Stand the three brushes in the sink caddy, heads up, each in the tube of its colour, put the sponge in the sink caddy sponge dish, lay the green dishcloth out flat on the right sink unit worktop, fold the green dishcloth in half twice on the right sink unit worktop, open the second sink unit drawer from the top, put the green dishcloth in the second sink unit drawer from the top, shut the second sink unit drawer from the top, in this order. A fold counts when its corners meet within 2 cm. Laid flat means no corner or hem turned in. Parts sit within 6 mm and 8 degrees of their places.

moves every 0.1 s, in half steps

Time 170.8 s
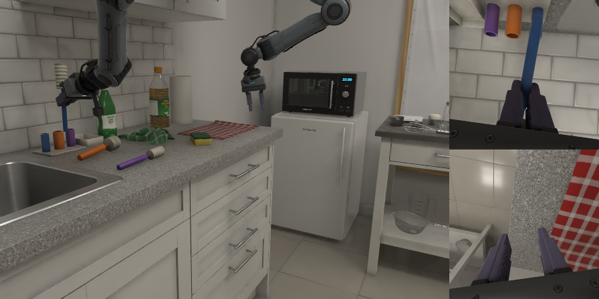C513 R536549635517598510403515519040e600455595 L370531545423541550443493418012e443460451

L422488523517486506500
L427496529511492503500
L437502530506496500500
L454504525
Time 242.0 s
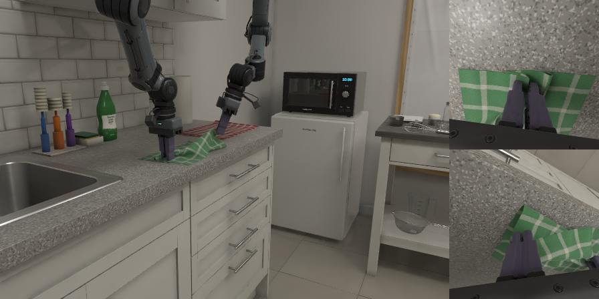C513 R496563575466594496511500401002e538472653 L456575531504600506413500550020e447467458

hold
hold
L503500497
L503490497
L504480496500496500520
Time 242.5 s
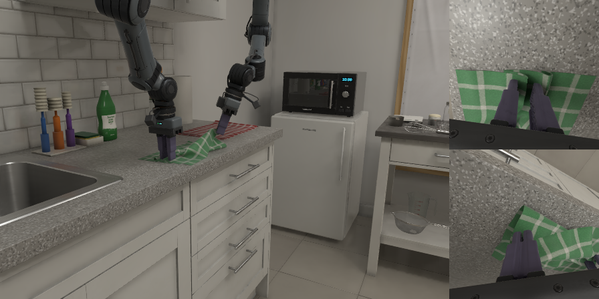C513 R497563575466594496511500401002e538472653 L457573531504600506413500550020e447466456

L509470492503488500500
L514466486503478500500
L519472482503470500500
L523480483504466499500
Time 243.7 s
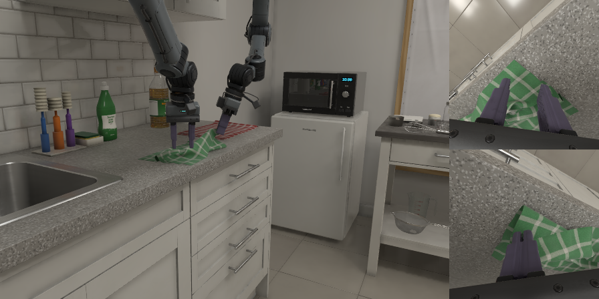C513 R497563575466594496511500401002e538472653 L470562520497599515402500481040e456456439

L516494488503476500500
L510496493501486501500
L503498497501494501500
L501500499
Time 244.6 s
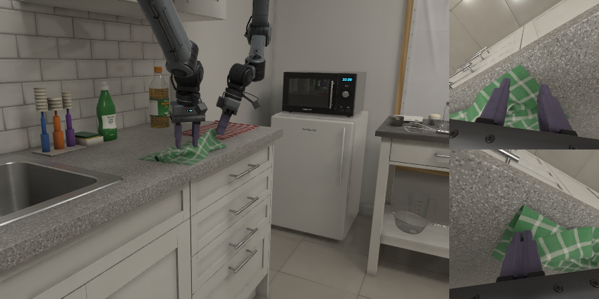C513 R496563575466594496511500401002e538472653 L473563519494599516405500468040e460457438

L508542511500496500500
L508552511500494500500
L508546509
L504536504501498499465
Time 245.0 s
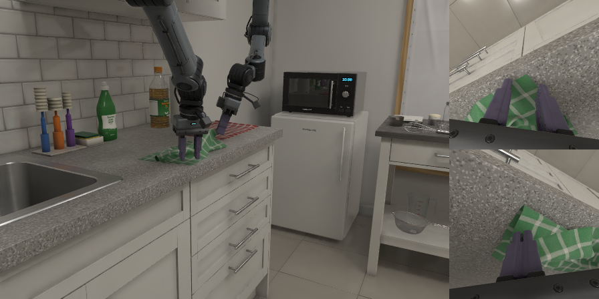C513 R497563575466594496511500401002e538472653 L474572521494599516406500465035e463462442

L499524501
L499512501
L500504500
hold
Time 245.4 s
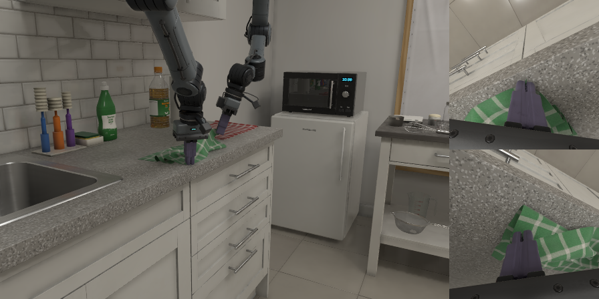C513 R496563575466594496511500401002e538472653 L474575521494598517406501465000e464463444

hold
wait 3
L500500497499500501538
L501494499
R500500500 L500486503494498497500
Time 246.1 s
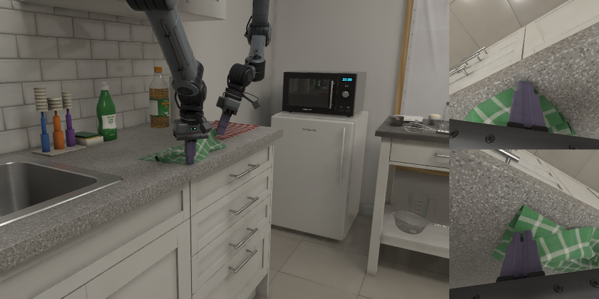C513 R497563575466594496511500401002e538472653 L474574521494599516406500465000e464463443

L494480506490498496500
L491488508486500494500
L493502507483500494500
L494514506487498496500
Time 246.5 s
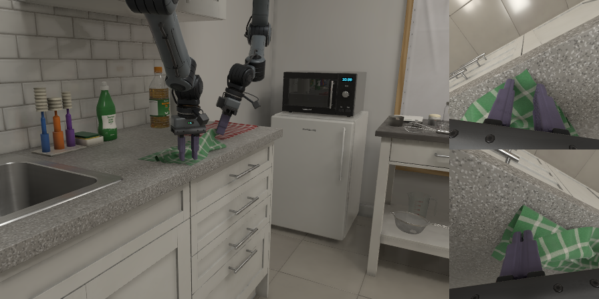C513 R496563575466594496511500401002e538472653 L473572522498600506407500464036e464465446

L497518503493498498500
L500516500
L500512500
hold
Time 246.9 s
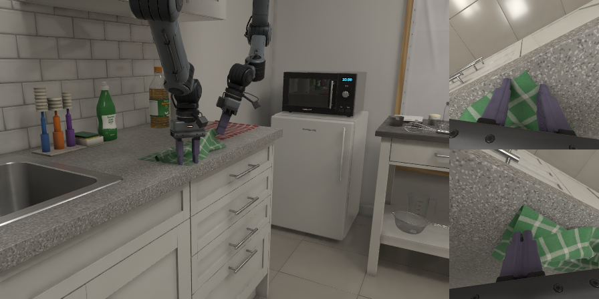C513 R496563575466594496511500401002e538472653 L473575523498600503407499463038e465467448

L500506500500500500490
L500504500500500500490
L500504500500500500490
hold
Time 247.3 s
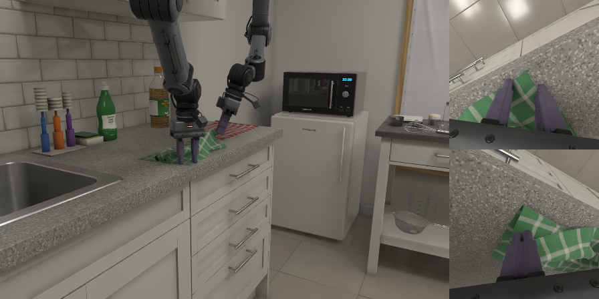C513 R497563575466594496511500401002e538472653 L473575523499600503407500463028e465467448

L499504499500500500490
L500504500501500501490
L500504500501500501490
L500504500500500500491
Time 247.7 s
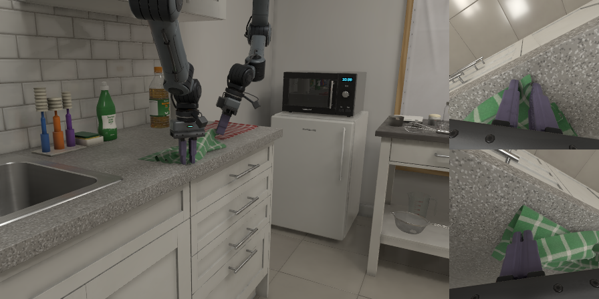C513 R496563575466594496511500401002e538472653 L473575523499600503407500463018e465467448

L501504499500500500491
L501504499499500501491
L499504499499500501493
L499504499
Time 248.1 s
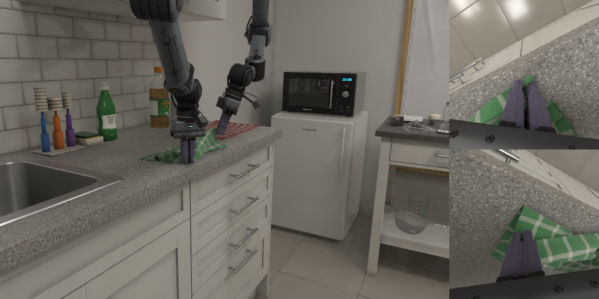C513 R497563575466594496511500401002e538472653 L473575523498600502407499463009e465467448

hold
hold
L499504499500500500495
hold
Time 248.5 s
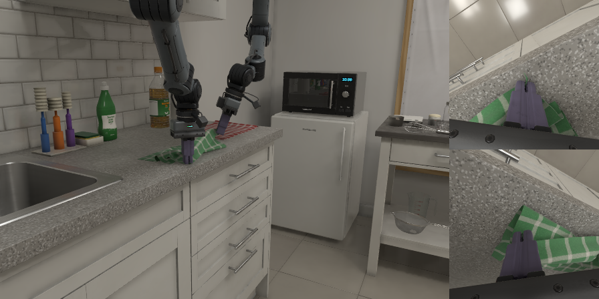C513 R497563575466594496511500401002e538472653 L473575523499600502407500463002e465467448

hold
hold
R491492508501498501500 L490494507503502503500
R481482518504494501500 L479482518506506506500
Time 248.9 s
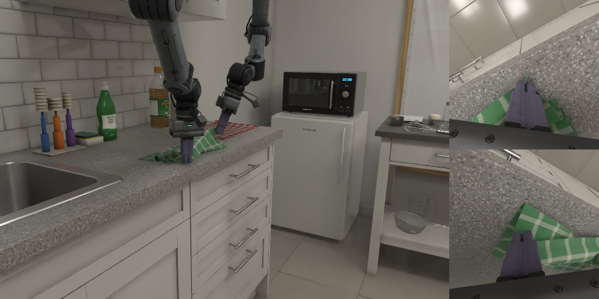C513 R495561577465594497513501401002e537471655 L470573524497600505406498465002e464467448

R466470531506488503500 L461460535510512510500
R453458540506486503500e487470541 L447444546511516514500e459486498
R447452549508484503500e489464547 L440436553512518516500e455484499
R444450551508482503500e498462544 L437432556514520517500
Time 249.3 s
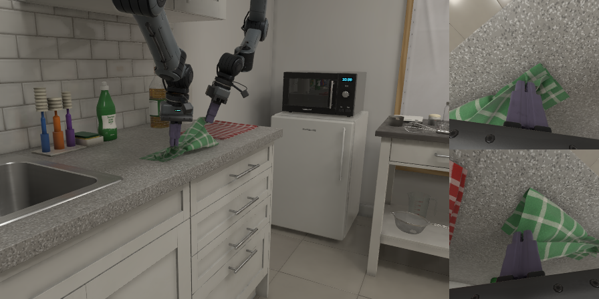C513 R485552586464593498523507403002e536466661 L459561534488598514403491476002e457464448

R447450549508480503500e504464541 L440430556514520517500
R445448550508480503500e508466537 L438430557514520517500
R444448551508482503500e508468531 L437430558515520516500
R444448551510482504500 L435430557517518517500
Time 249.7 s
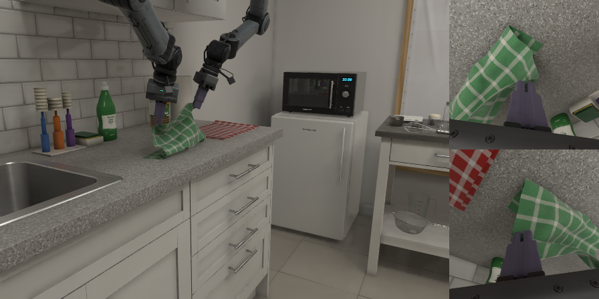C513 R473540597461592499536514408002e537458670 L446546547478594527402481489002e449461448

R443448553511482509500 L437430556517518520500
R441448554511484511500 L435430557517518520500
R440448556512484516500 L433432557518516521500
R438446557512486521500 L431434555519516523500
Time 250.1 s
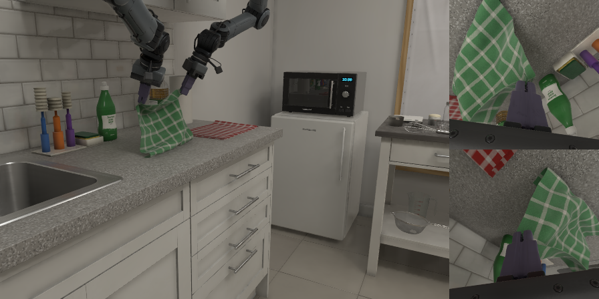C513 R459529609452588501546526415002e537451676 L431530559469585542406466498002e442458449

R441446554514488526500 L436438551521514524500
R444450554515488530500 L437444547522512526500
R447454552515490533500e504472518 L443450542521510524500
R450456549514492534500e503482511 L446454539519508523500
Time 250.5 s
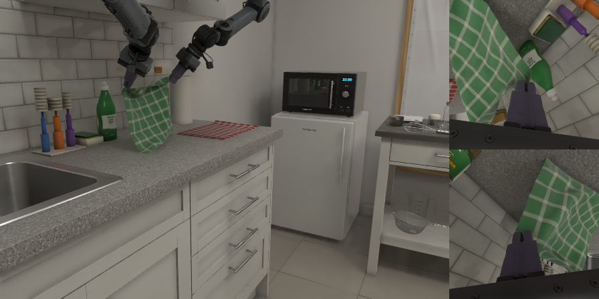C513 R446516622431572505543547423002e538442682 L416517570458569559415448500002e437456451

R453458546514494534500 L447456535521506522500
R457458545514494534500 L450458535521506522500
R460460542514494531500 L453460532518506521500e490500510
R463464539512494530500 L457464528518504519500e490500510
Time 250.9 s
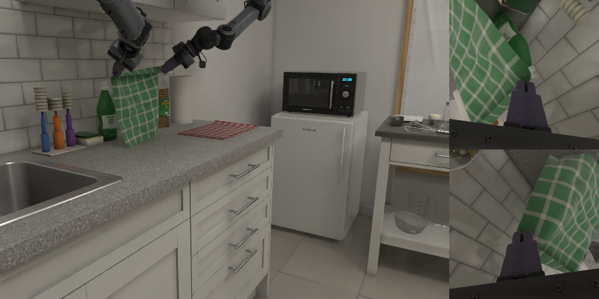C513 R437508631415553507534564431002e540441682 L406508578451552570424436494002e435456452

R471472531510496524500 L467472521514502514500e494500508
R483482520507498516500 L479484512508502511500
hold
R500500503 L497500500
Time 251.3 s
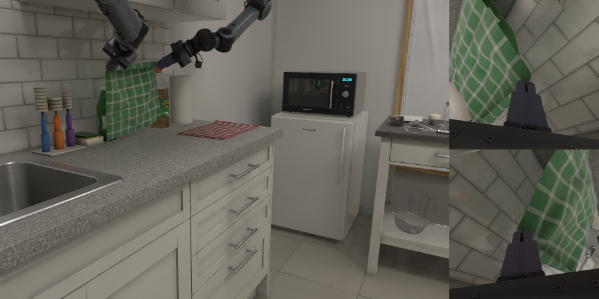C513 R434505633412546508530568433002e540441682 L403506580450546573427432493002e434456453

hold
hold
L499502496
hold
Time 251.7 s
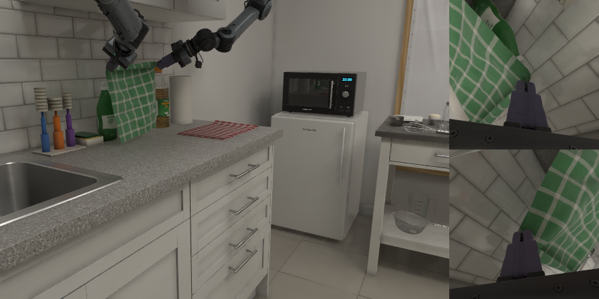C513 R434505633412546508530568433002e540441682 L403506580450546573427432493002e434456453

L500502497
R501502501
hold
hold
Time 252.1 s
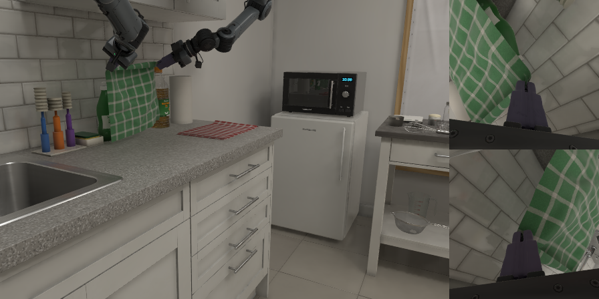C513 R434505633412546508530568433002e540441682 L403506580450546573427432493002e434456453

hold
hold
hold
hold
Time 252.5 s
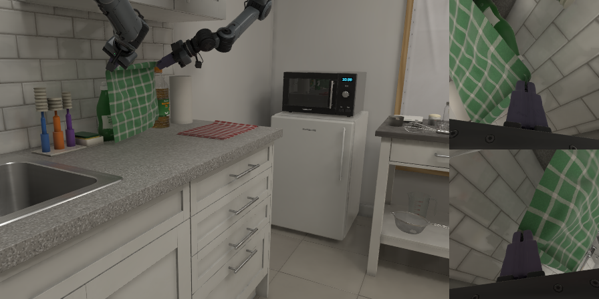C513 R434505633412546508530568433002e540441682 L403506580450546573427432493002e434456453

hold
hold
hold
hold
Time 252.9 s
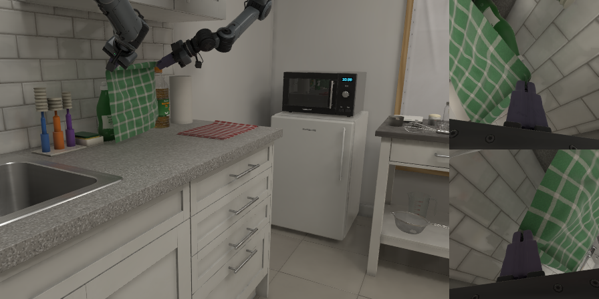C513 R434505633412546508530568433002e540441682 L403506580450546573427432493002e434456453

hold
hold
hold
hold
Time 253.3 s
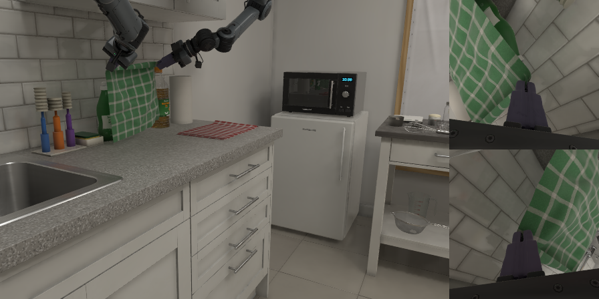C513 R434505633412546508530568433002e540441682 L403506580450546573427432493002e434456453

hold
hold
hold
hold
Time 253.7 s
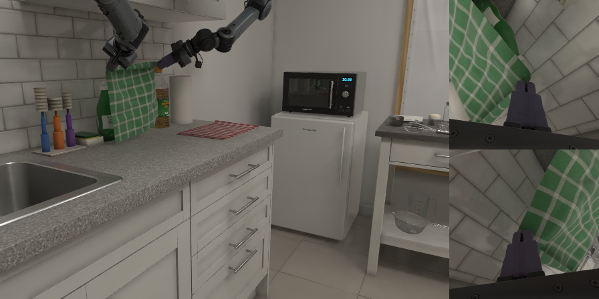C513 R434505633412546508530568433002e540441682 L403506580450546573427432493002e434456453

hold
hold
hold
hold
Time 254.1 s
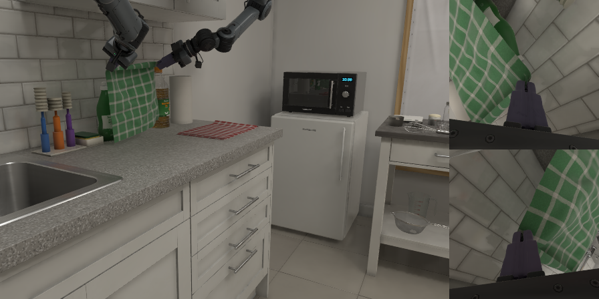C513 R434505633412546508530568433002e540441682 L403506580450546573427432493002e434456453

hold
hold
hold
R506516497 L503516492497500497500
R510534490497502494500 L507532485494500497500
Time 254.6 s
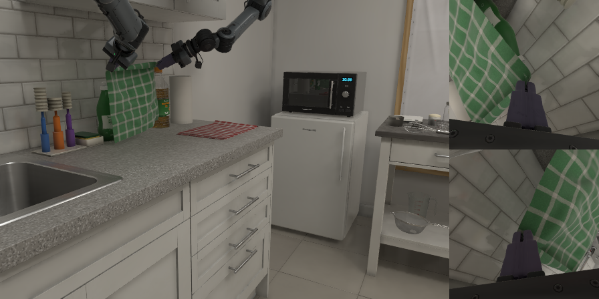C513 R435507633412547508530568433002e539443681 L403508579451547573426433494002e435456453

R516552471499502487500 L515550466489498494500
R523564455499502482500 L522562448485498490500
R534566434496502479500e478542474 L531564428482496487500
R544562427495504474500e478542471 L539562420480496483500
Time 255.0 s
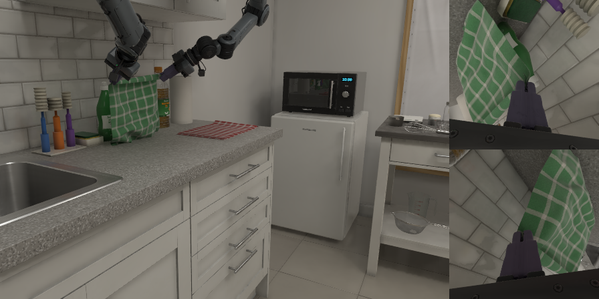C513 R440520621419558507538562431002e535451676 L409520567454558567421438499002e437453447

R556562432493506473500e489540469 L552562427481494480500
R567564440491508473500e500536469 L563564436481492480500
R576566449489510474500e509534472 L573568443482490479500
R579566452488512476500e515532472 L574568447483488477500
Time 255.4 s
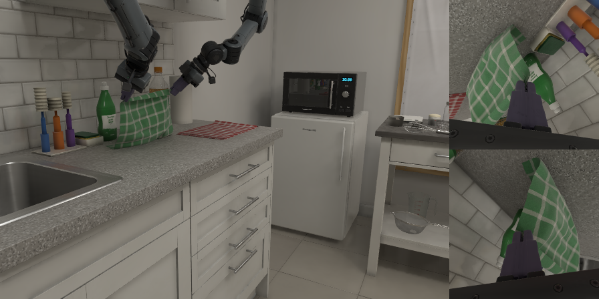C513 R452532610430571507544551426002e536457671 L421532556460571558414450502002e441453444

R579568455488512476500e515528472 L576570449485488479500
R578572457488512476500e516528471 L576572452485488479500
R578574457489514477500e516528468 L574574453485486479500
R576574460489516477500e517528466 L571574453486486480500
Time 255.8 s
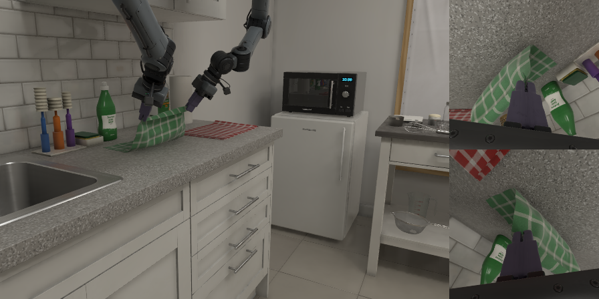C513 R470549599444583506543535417002e540465662 L439549545468583546406466497002e448457444

R574574462489516477500e519528465 L571576453486484480500
R573574460489516480500e520528464 L570576454488484481500
R571568462489516483500e520524464 L569568456489484483500
R567560463490516484500 L566560459490484484500
